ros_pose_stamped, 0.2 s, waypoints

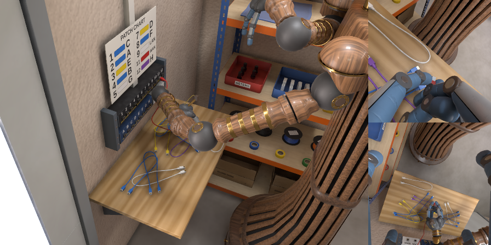R 355 -165 592, -19 15 -97, 43 90 5, 195, tips 0 -110 179, 109 0 179, 0 109 179, -109 0 179. L 551 38 120, -67 -15 -73, -74 13 66, 0, tips 0 -21 147, 7 -1 178, 0 24 106, -19 5 181. Base. Camera 266 1226 1254, 22 -72 -66, -94 -34 5
right_pose: {position: {x: 0.3555, y: -0.1655, z: 0.5921}, orientation: {x: -0.218, y: -0.968, z: -0.051, w: 0.112}}
right_gripper: {position: 0.1954}
right_thumb: {thumb_x: 0.0000, thumb_y: -0.1097, thumb_z: 0.1789}
right_index: {index_x: 0.1094, index_y: 0.0000, index_z: 0.1790}
right_middle: {middle_x: 0.0000, middle_y: 0.1095, middle_z: 0.1790}
right_ring: {ring_x: -0.1094, ring_y: 0.0000, ring_z: 0.1790}
left_pose: {position: {x: 0.5506, y: 0.0376, z: 0.1202}, orientation: {x: 0.633, y: -0.681, z: -0.184, w: 0.319}}
left_gripper: {position: 0.0000}
left_thumb: {thumb_x: 0.0000, thumb_y: -0.0206, thumb_z: 0.1470}
left_index: {index_x: 0.0068, index_y: -0.0007, index_z: 0.1778}
left_middle: {middle_x: 0.0000, middle_y: 0.0245, middle_z: 0.1058}
left_ring: {ring_x: -0.0189, ring_y: 0.0052, ring_z: 0.1814}
base: {forward: 0.0000, left: 0.0000, turn_left: 0.000}

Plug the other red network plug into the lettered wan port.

right_pose: {position: {x: 0.3555, y: -0.1655, z: 0.5922}, orientation: {x: -0.218, y: -0.968, z: -0.051, w: 0.112}}
right_thumb: {thumb_x: 0.0000, thumb_y: -0.1096, thumb_z: 0.1789}
right_middle: {middle_x: 0.0000, middle_y: 0.1094, middle_z: 0.1790}
left_pose: {position: {x: 0.5502, y: 0.0443, z: 0.1057}, orientation: {x: 0.600, y: -0.724, z: -0.215, w: 0.264}}
left_thumb: {thumb_x: 0.0000, thumb_y: -0.0260, thumb_z: 0.1402}
left_index: {index_x: -0.0031, index_y: 0.0002, index_z: 0.1718}
left_middle: {middle_x: 0.0000, middle_y: 0.0258, middle_z: 0.1119}
left_ring: {ring_x: -0.0106, ring_y: 0.0042, ring_z: 0.1775}
